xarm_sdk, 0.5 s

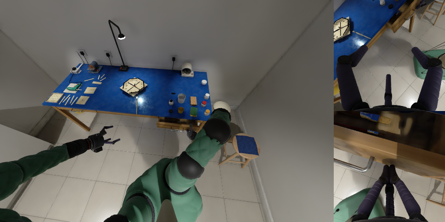R 270 -504 674, 64 -29 -71, -4 -94 35, 2. L 476 45 1004, 14 -76 -63, -95 -27 12, 102. Camera 29 -46 1722, 44 -35 -83, -62 -78 0
right.set_servo_cartesian([269.9, -503.6, 674.0, 153.8, -37.7, 14.1])
right.set_gripper_position(16)
left.set_servo_cartesian([476.5, 45.3, 1004.4, 169.2, -49.9, -65.7])
left.set_gripper_position(850)

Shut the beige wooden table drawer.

right.set_servo_cartesian([333.6, -567.2, 674.6, 153.5, -37.9, 14.3])
right.set_gripper_position(0)
left.set_servo_cartesian([476.6, 45.1, 1004.4, 169.3, -49.9, -65.7])
